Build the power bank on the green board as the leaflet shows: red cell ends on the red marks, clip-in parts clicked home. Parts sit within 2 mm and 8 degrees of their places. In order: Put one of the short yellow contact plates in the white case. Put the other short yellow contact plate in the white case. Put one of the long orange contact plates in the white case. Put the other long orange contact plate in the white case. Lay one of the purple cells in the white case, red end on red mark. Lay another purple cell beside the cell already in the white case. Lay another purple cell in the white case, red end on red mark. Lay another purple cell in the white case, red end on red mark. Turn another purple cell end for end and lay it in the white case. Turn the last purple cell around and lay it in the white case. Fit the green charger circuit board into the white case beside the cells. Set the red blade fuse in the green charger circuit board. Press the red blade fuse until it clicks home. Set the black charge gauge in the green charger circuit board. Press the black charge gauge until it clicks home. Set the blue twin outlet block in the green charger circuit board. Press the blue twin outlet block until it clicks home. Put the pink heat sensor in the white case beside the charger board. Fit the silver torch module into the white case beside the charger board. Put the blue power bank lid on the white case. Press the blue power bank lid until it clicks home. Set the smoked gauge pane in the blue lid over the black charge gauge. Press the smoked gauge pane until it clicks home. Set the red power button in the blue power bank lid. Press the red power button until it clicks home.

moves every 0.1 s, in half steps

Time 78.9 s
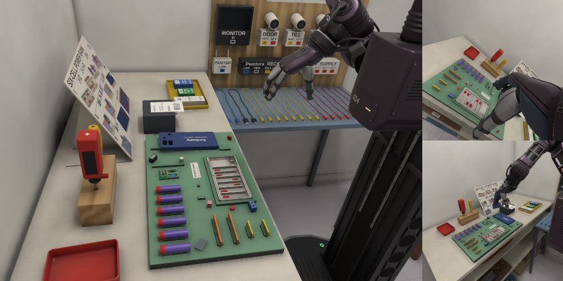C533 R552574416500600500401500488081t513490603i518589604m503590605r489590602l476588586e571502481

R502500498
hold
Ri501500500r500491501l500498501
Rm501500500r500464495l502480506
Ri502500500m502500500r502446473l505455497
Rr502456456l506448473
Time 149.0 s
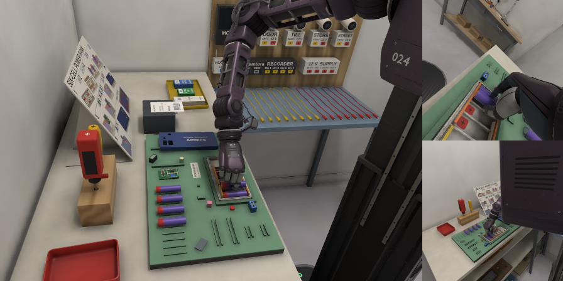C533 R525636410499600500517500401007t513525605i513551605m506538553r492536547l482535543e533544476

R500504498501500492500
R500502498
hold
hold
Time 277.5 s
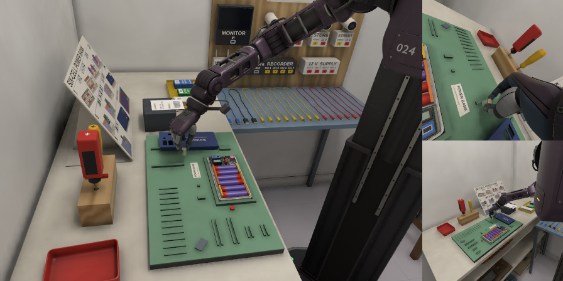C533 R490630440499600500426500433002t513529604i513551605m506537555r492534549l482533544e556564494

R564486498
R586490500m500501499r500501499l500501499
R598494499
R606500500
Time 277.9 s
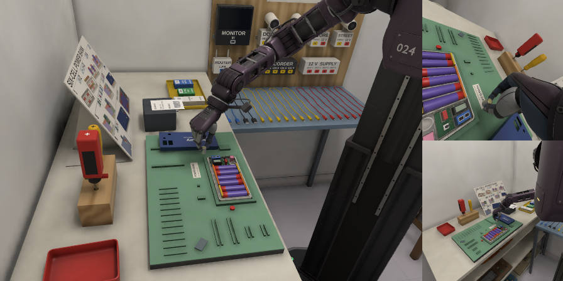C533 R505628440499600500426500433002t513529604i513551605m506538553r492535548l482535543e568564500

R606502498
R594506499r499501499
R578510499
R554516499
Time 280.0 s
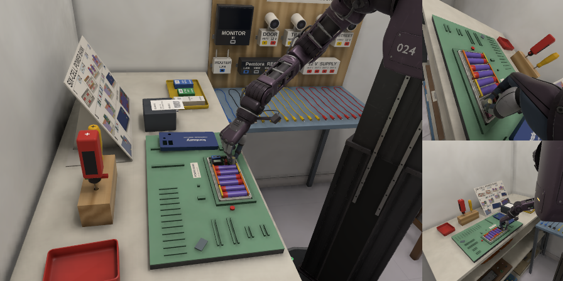C533 R527637440502600500426501433003t513529604i513551605m506538553r491536547l482535543e586568501

R502510498
R500506498
hold
R500502498
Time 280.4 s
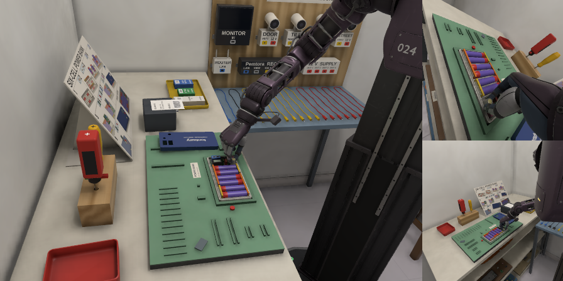C533 R527638440502600500426501433002t513529604i513551605m506538553r491536547l482535543e586569500

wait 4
R500502498
hold
R500502496
R502502496
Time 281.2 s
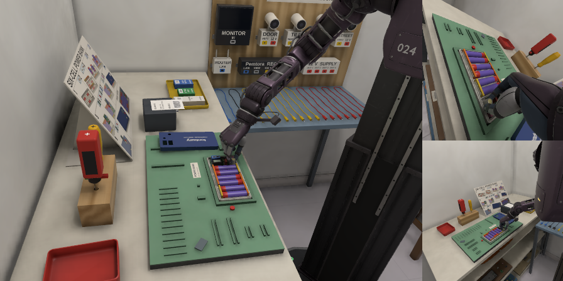C533 R527638440502600500426501433002t513529604i513551605m506538553r491536547l482535543e586569500

hold
R504502500
R502502502
R500502502
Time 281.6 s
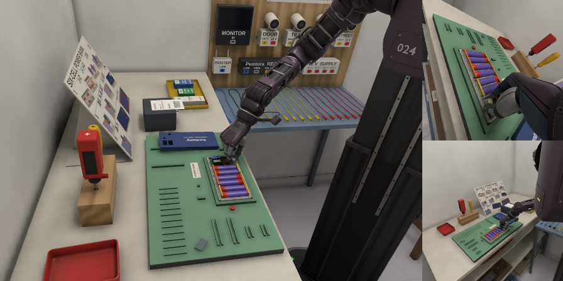C533 R527638440502600500426501433002t512530604i513551605m506538553r491536547l482535543e586569501

R498502500
R498502498
R500502496
hold
hold
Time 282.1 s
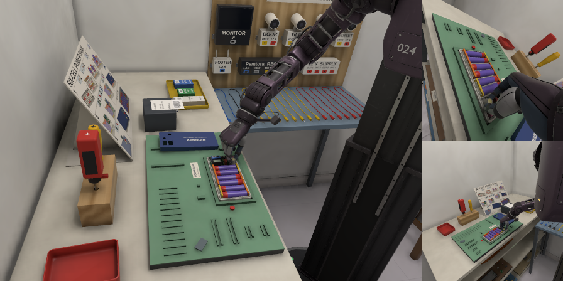C533 R527638440502600500426501433002t513529604i513551605m506538553r491536547l482535543e586569501

hold
hold
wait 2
R502500498
R500498498
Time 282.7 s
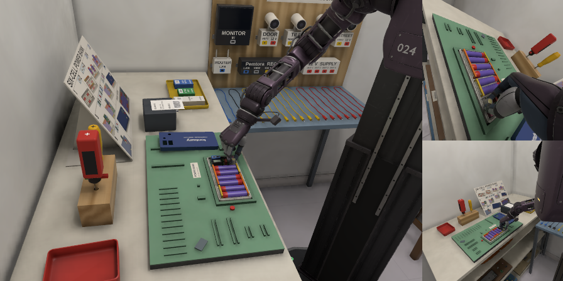C533 R527638440502600500426501433002t513529604i513551605m506538553r491536547l482535543e586569500

R500496498
R500494498
hold
hold
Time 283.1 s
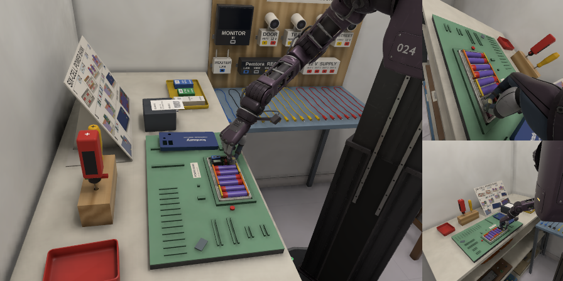C533 R527637440502600500426501433002t513529604i513551605m506538553r491536547l482535543e586569501

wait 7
R500502498496500500500
R500504498492500499500
R500506498492500499500
R500506498
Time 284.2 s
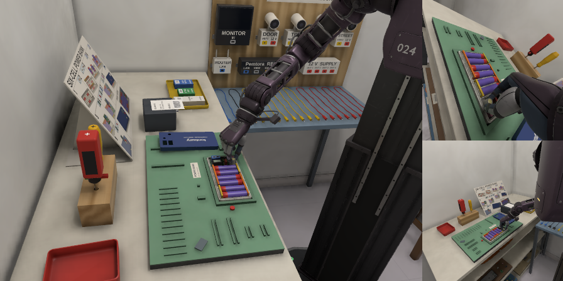C533 R527638440502600496426499433002t513529604i513551605m506538553r491536547l482535543e585568502

hold
hold
hold
hold
hold
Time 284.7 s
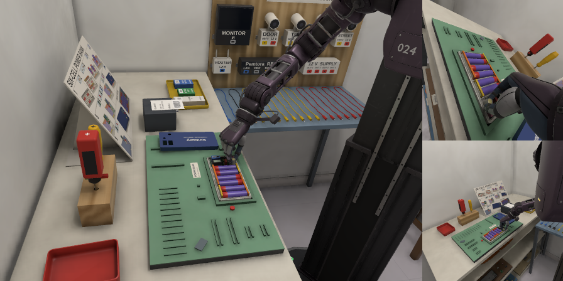C533 R527638440502600496426499433002t512530604i513551605m506538553r491536547l482535543e585567502

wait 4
R500502496
hold
R502502496
R504502498
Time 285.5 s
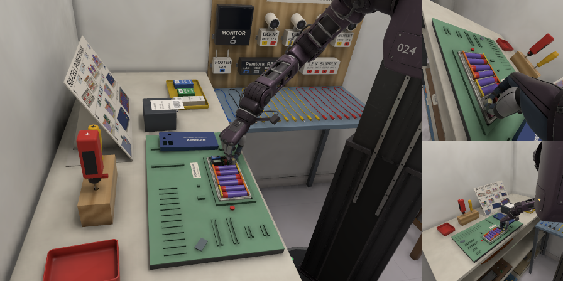C533 R527638440502600496426499433002t512530604i513551605m506538553r491536547l482535543e585568502

R502504500
R500504500
R498504500
R498504498
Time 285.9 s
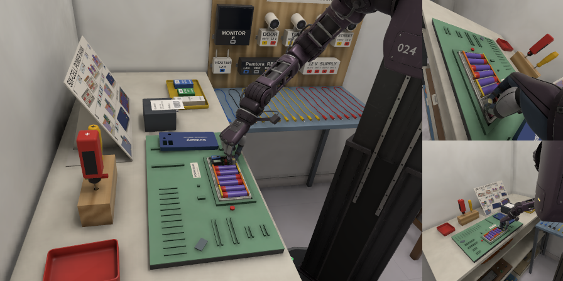C533 R527638440502600495426498433002t513530604i513551605m506538553r491536547l482535543e585567502

hold
hold
hold
hold
R502504498
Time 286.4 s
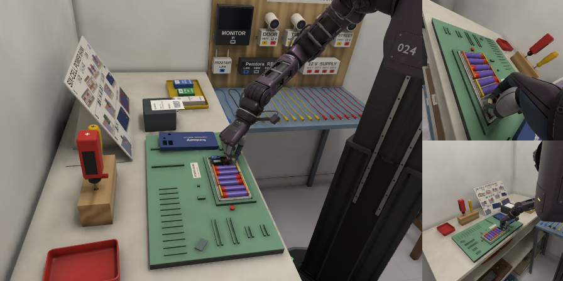C533 R527638440502600496426499433002t513530604i513551605m506538553r491536547l482535543e585567502

hold
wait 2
R500502498
R500500498
R500496498
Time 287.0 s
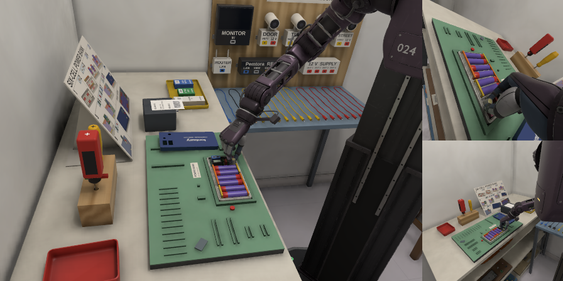C533 R527638440502600496426499433002t513530604i513551605m506538553r491536547l482535543e585567502

R500494498
hold
hold
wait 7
R502502498500500502500t502509497
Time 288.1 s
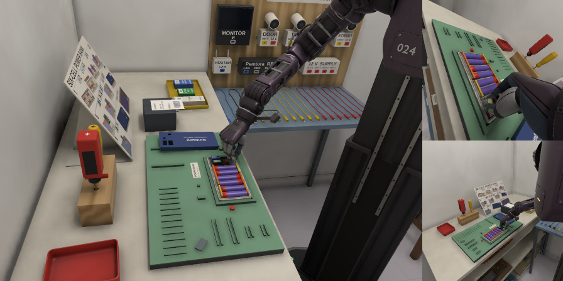C533 R527637440502600496426498433002t513529604i513551605m506538553r491536547l482535543e585567502

R502504498
R502506498
R500508496
hold
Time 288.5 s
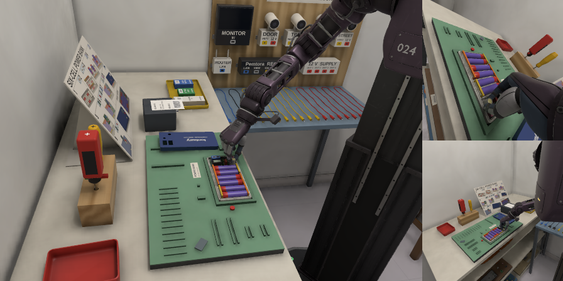C533 R527638440501600496426498433002t513529604i513551605m506538553r491536547l482535543e586568502

hold
hold
hold
hold
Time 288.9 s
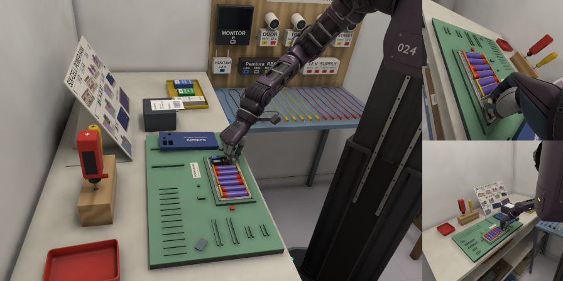C533 R527638440501600496426498433002t513530604i513551605m506538553r491536547l482535543e586568502

hold
hold
R500504498
R498502498
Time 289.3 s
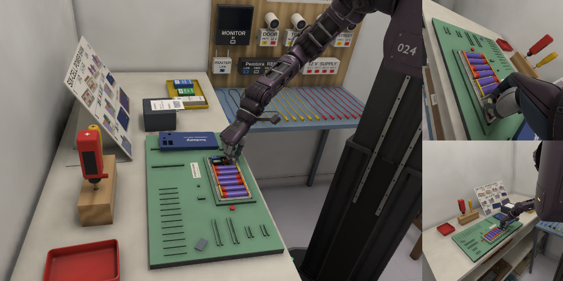C533 R527638440501600496426498433002t513530604i513551605m506538553r491536547l482535543e586568502

R500502496
hold
R504502496
R504502498
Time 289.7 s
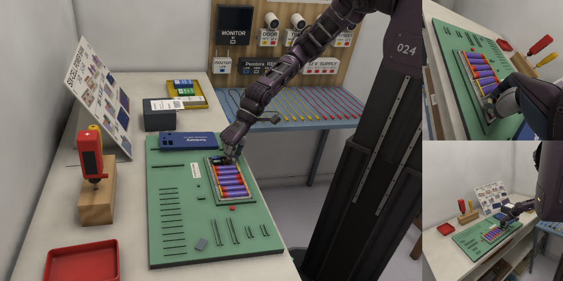C533 R527638440501600496426498433002t513530604i513551605m506538553r491536547l482535543e586568501

R502502500
R498502500
Rt501508498
R498504498
hold
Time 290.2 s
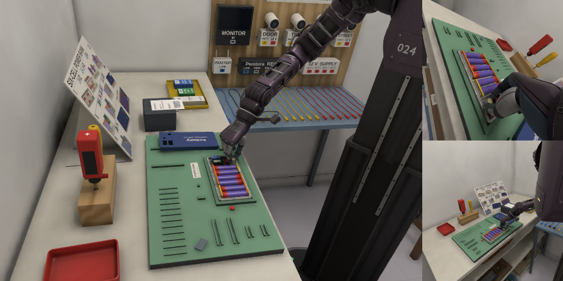C533 R527638440501600496426498433002t514529604i513551605m506538553r491536547l482535543e586568502

hold
R502506496
hold
hold
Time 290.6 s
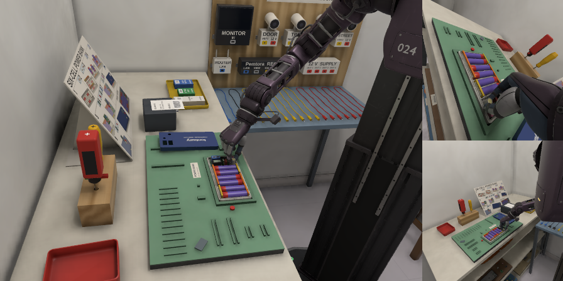C533 R527638440501600496426498433002t513530604i513551605m506538553r491536547l482535543e586568502

hold
hold
R500504498t500504499i501495499
Rt501500500i500499500
Rt500498500i500502500
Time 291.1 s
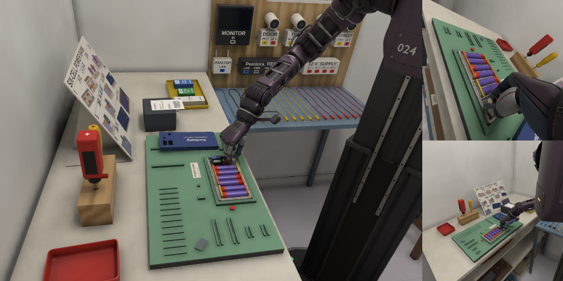C533 R527638440501600496426498433003t513529604i513552606m506538553r491536547l482535543e586568502

Rt500497500i500502500
hold
hold
hold
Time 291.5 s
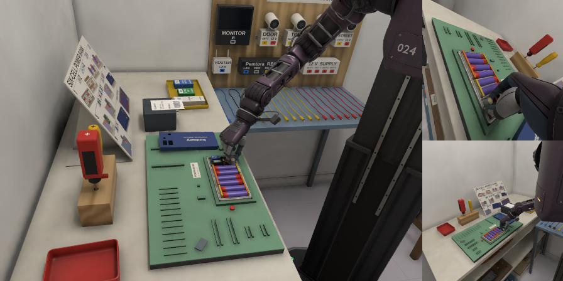C533 R527638440501600496426498433005t513529604i513554606m506538553r491536547l482535543e586568502

Rt500497501
hold
Rt500496501
Ri500500499
Rt500496501
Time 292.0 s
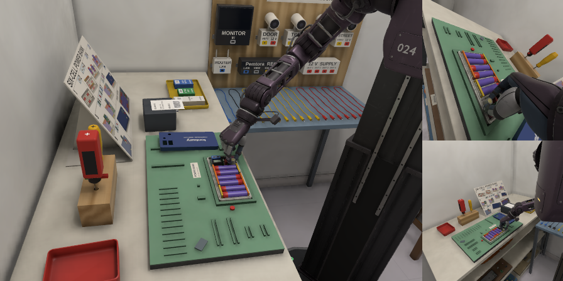C533 R527638440501600496426498433005t513528604i513554605m506538553r491536547l482535543e586568502

R502498498t500496501
R502488498t500496501
R500478498t500496501i500499501
R500472498t500499500i500500501m500499503r500500502l500500501
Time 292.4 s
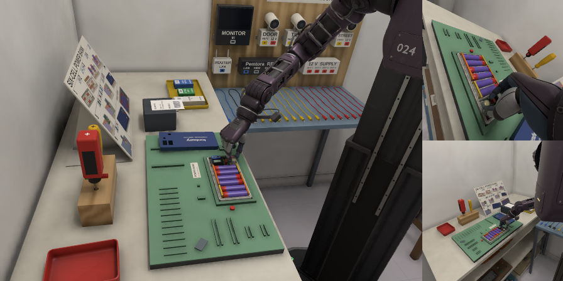C533 R527636440501600496426498433009t513524605i513554605m506538553r491536547l482535543e586567502

R502476498m500500505r500499503l500498504
Rm500499507r500498506l500499503
hold
Rm499501503r500500503l500500501
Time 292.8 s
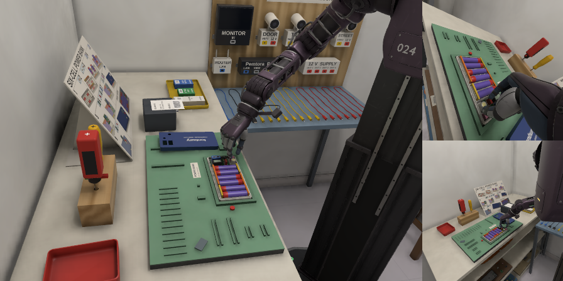C533 R527633440501600496426498433009t513524605i513554606m506537560r491534553l481534546e586566503

Rm499500502r500500502l500500501
hold
Rt499500500r500500502l501500501
Rm500500501l501500501
Rl500500501
Rl500500501
Rl500500501
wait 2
Rt500499500i499503500m500500501
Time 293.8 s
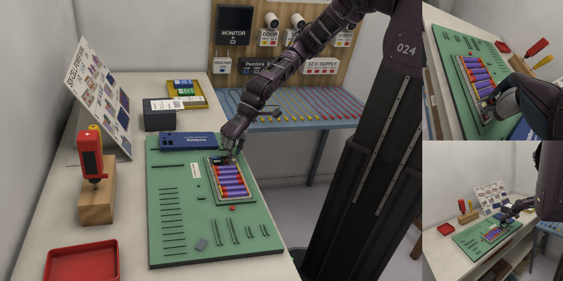C533 R527633440501600496426498433009t512524605i513554606m505537562r491534555l482533549e586566503

Rt500486502i499518500m500502508r500499505l500500502
Rt500466498i499538494m498523530r499507525l501500515
Rt499455490i501546487m498555533r497538541l498515534
Rt498459484i504535486m497568518r498571528l494550533
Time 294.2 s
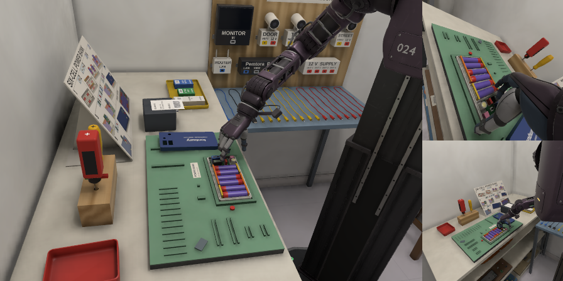C533 R527633440501600496426498433081t512487602i513596598m503571597r490552591l481538575e586566503

Rt500474485i505521488m499550501r499564510l491568509
Rm501524494r501539494
Rt502496496m501510496r501517491l498527482
Ri501502499l500509490
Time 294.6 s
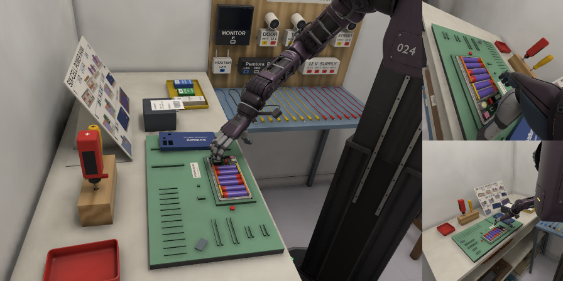C533 R527633440501600496426498433081t513469589i517609590m503609592r490608590l474602574e586566503

Re511510493
Rl500503496e530526479
Re545538466
R500498496e550544457
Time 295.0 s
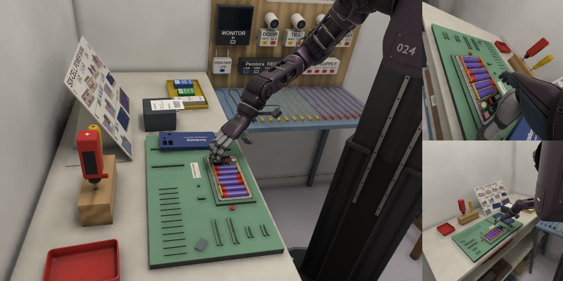C533 R527633440501600495426498433081t513469589i518610589m503611591r490611587l475603572e591570500

Re550546451
Re536534460
hold
hold
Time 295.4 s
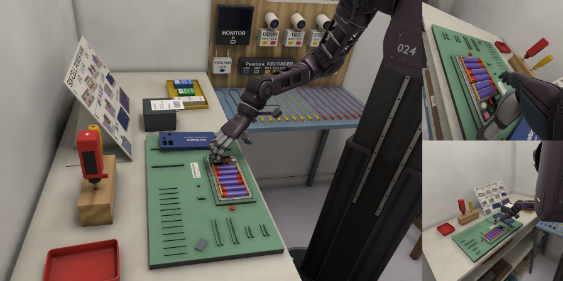C533 R527633440501600495426498433081t513469589i518610589m503611591r490611587l475604572e598576493

hold
hold
hold
R492492503500494500500t500506505i500489508m500488508r500490509l502490510
R483484512500486500500t500512509i500488509m500487509r500488510
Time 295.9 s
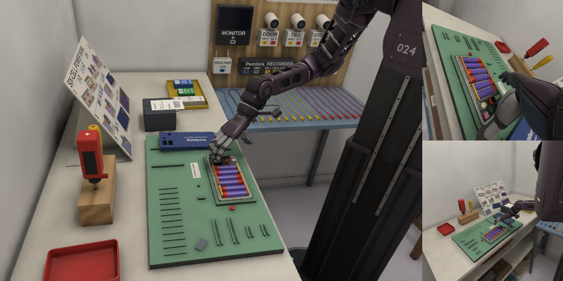C533 R527632440501600496427498432081t513470590i518608591m503609593r490609589l475602574e597576493

R464484527500470502500i500488509m500487509r500489509l501495505
R450488543502454502500i500496503m500495503l500497502
R431494557502440502500t500504503i500496503m500497502r500496502e370420553
R416498566502430502500t500503502e370438522
